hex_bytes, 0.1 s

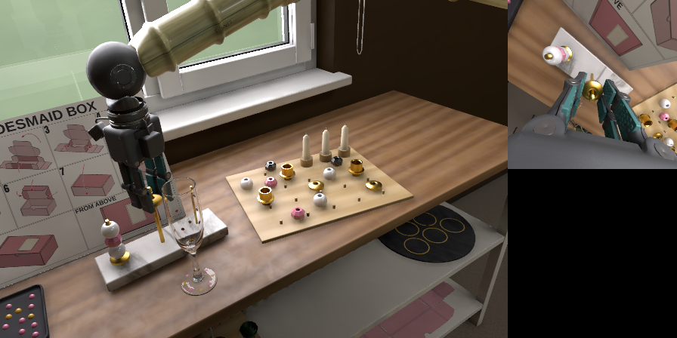R -222 390 591, 1 100 0, 56 -1 83, 31. Camera 1286, -4 51 86, 100 8 0

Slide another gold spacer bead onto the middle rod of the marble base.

804801899800800800D18
